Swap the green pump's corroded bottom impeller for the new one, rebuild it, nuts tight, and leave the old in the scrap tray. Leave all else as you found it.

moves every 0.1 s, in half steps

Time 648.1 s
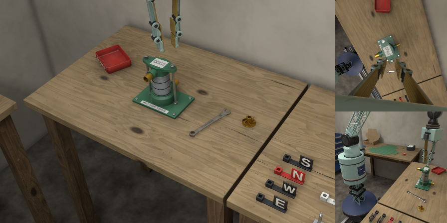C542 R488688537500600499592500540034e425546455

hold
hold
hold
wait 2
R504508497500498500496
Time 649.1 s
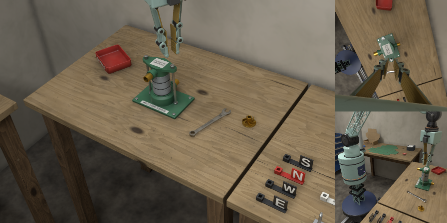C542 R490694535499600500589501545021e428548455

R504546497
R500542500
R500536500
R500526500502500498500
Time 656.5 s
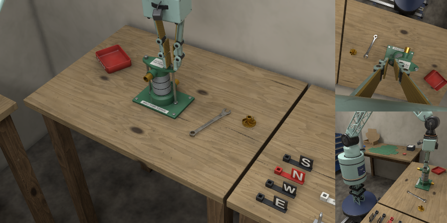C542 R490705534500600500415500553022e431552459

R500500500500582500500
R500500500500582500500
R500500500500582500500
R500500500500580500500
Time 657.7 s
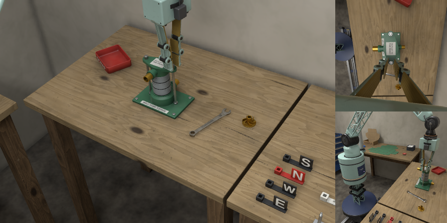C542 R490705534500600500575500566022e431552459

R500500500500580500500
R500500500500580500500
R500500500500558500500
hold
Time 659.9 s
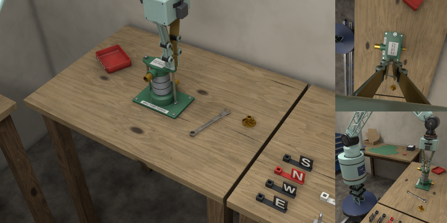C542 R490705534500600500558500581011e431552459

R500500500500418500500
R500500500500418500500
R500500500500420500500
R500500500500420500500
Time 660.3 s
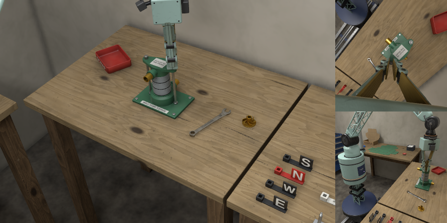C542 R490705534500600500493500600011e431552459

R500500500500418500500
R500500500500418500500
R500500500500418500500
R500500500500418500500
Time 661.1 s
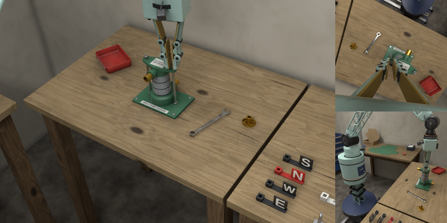C542 R490705534500600500403500525011e430552459

R500500500500420500500
R500500500500418500500
R500500500500418500500
R500500500500418500500
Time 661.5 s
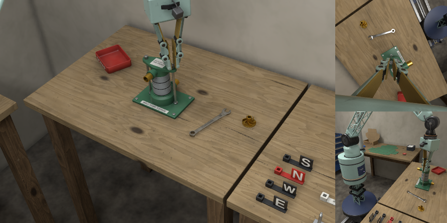C542 R490705534500600500406500465011e430552459

R500500500500418500500
R500500500500418500500
R500500500500418500500
R500500500500418500500
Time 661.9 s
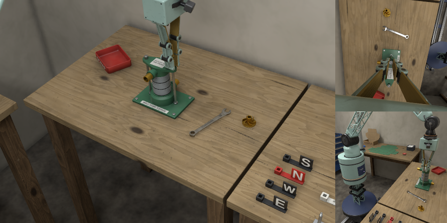C542 R490705534500600500445500417011e430551459

R500500500500418500500
R500500500500420500500
R500500500500420500500
R500500500500418500500
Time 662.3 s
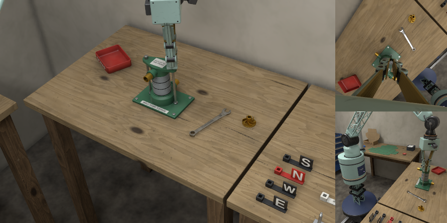C542 R490705534500600500503500400011e430551459

R500500500500418500500
R500500500500418500500
R500498500500420500510
R500500500500442500500
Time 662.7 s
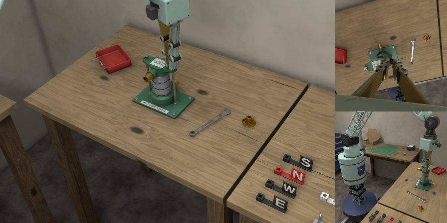C542 R490704534500600500559500419016e430551459

hold
R500500500500496500500
hold
R500500500500526500500
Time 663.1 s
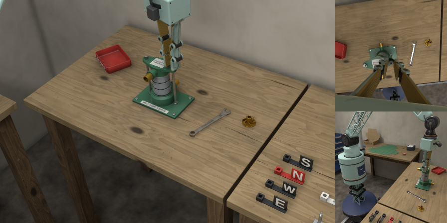C542 R490704534500600500561500421022e430551459

R500500500500560500500
R500500500500578500500
R500500500500582500500
R500500500500582500500
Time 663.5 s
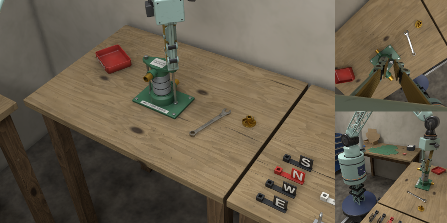C542 R490704534500600500508500400022e430551459

R500500500500582500500
R500500500500582500500
R500500500500582500500
R500500500500582500500
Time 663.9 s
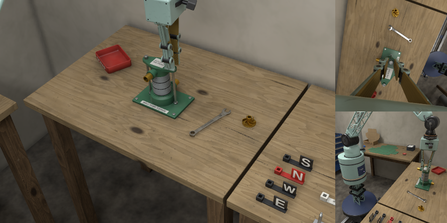C542 R490704534500600500455500411022e430551459

R500500500500580500500
R500500500500580500500
R500500500500582500500
R500500500500582500500
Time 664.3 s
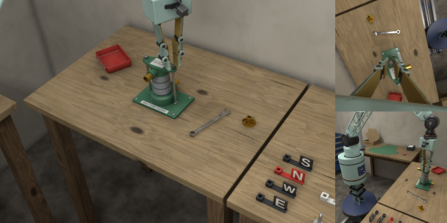C542 R490704534500600500412500453022e430551459

R500500500500582500500
R500500500500582502500
R500500500500582502500
R502500500500582500500
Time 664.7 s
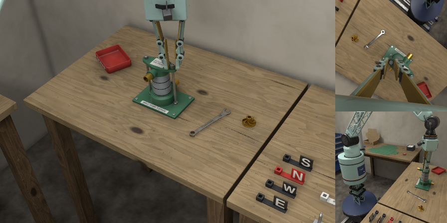C542 R490705534500600500402500520022e431551459

R500500500500582500500
R500500500500582500500
R500500500500580500500
R500500500500580500500
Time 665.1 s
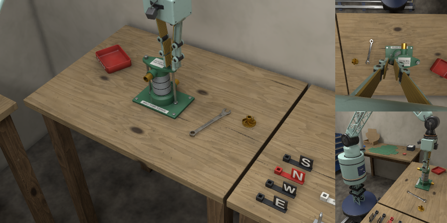C542 R490704534500600500432500573022e431551459

R500500500500582500500
R500500500500582500500
R500500500500582500500
R500500500500582500500
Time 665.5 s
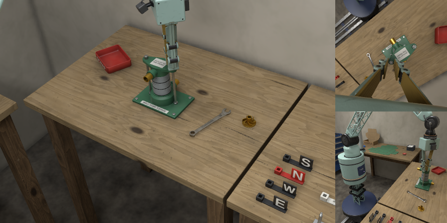C542 R490704534500600500488500599022e430551459

R500502500500582502500
R500500500500582502500
R500498500500580500500
R500500500500580500500
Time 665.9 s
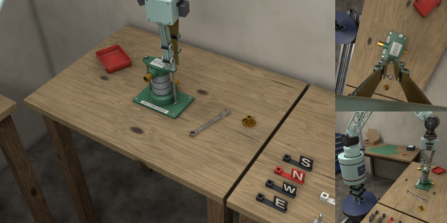C542 R490704534500600500540500591022e431551459

R500500500500582500500
R500500500500582500500
R500500500500582500500
R500500500500582500500
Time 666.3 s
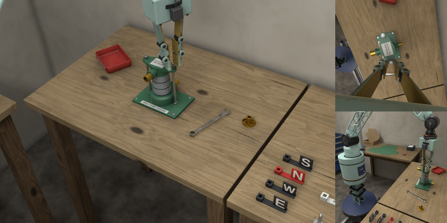C542 R490704534500600500590500544022e431551459

R500500500500578500500
R500500500500550500500
R500500500500518500500
hold
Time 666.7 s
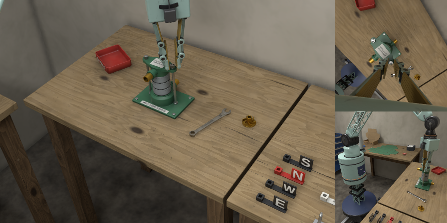C542 R490704534500600500599500515022e430551459

hold
R500500500500500500478
hold
hold
hold
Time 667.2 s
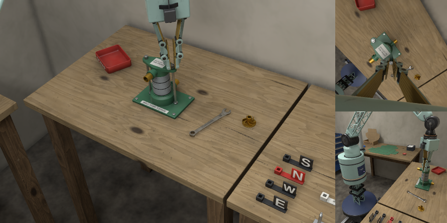C542 R490704534500600500599500515012e430551459

hold
hold
R500500500500484500500
R500500500500452500500
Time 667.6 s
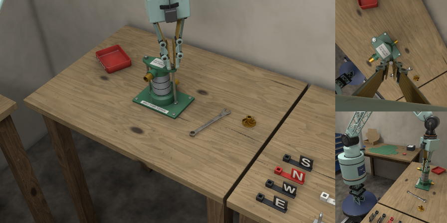C542 R490704534500600500597500524011e430551459

R500500500500426500500
R500500500500418500500
R500500500500418500500
R500500500500418500500
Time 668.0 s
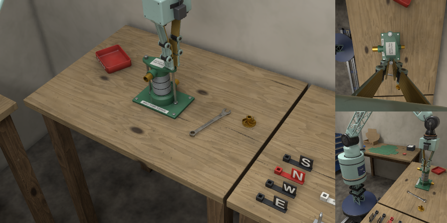C542 R490704534500600500571500570011e431551459

R500498500500418500500
R500498500500418500500
R500498500500420500500
R500498500500420500500
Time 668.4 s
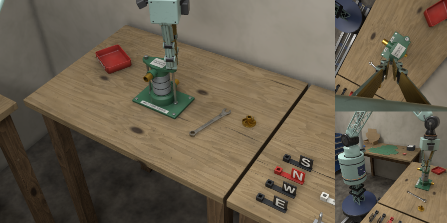C542 R490704534499600500510500600011e431551459

R500498500500418498500
R500498500500418498500
R500498500500418500500
R500498500500418500500
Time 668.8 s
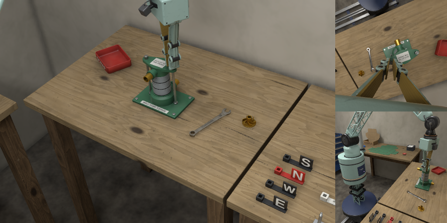C542 R490704534500600500457500590011e431551459

R500498500500418500500
R500498500500418500500
R500498500500418500500
R500498500500418500500
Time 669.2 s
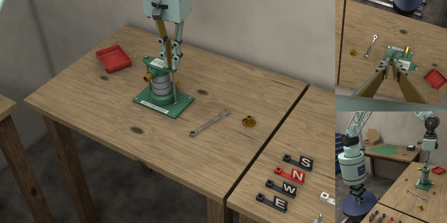C542 R490704534500600500409500541011e431552459

R500498500500418500500
R500498500500420500500
R500498500500418500500
R500498500500418500500
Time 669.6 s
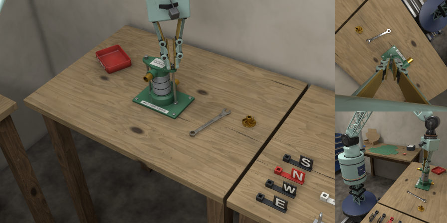C542 R490704534499600500401499488011e431552459

R500498500500418500500
R500498500500420500500
R500498500500420500500
R500498500502418500500
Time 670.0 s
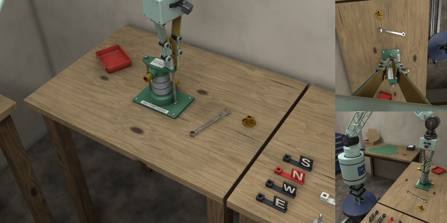C542 R490704534500600500431499428011e431552459

R500498500500418500500
R500498500500418500500
R500498500500418500500
R500498500500418500500
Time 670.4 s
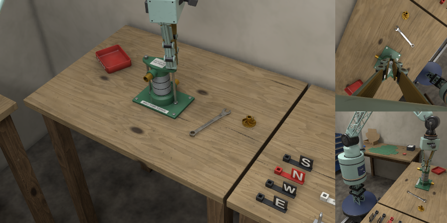C542 R490704534500600500479500402011e431552459

R500498500500418500500
R500498500500418500500
R500498500500420500500
R500498500500420500510
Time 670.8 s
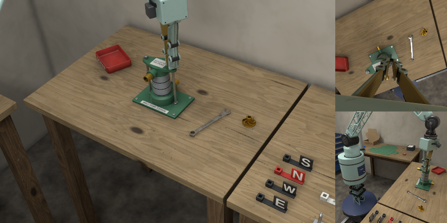C542 R490704534500600499546499411011e430552459

R500498500502440500500
R500498500500472500500
R500500500500494500500
R500502500
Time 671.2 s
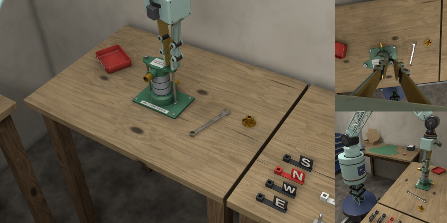C542 R490704534500600500563500422022e430551459

R500500498500522500500
R500500500500556500500
R500502500500578500500
R500500500500582500500
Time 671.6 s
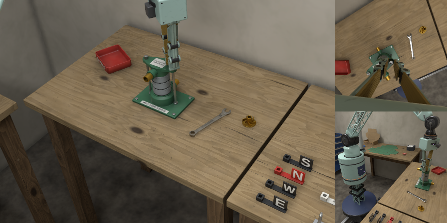C542 R490704534500600500525500403022e430551459

R500498500500582500500
R500500500500582500500
R500502500500582500500
R500500500500582500500
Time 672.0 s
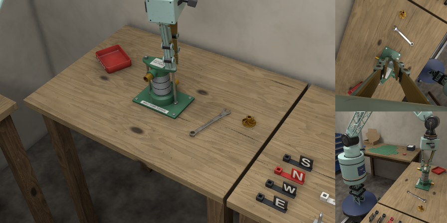C542 R490704534500600500464500407022e430551459

R500500500500582500500
R500500500500582500500
R500500500500582500500
R500500500500580500500
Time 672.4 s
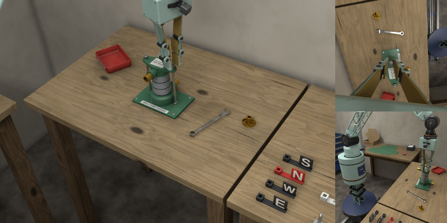C542 R490704534500600500416500445022e430551459

R500500500500580500500
R500500500500582500500
R500500500500582500500
R500500500500582500500
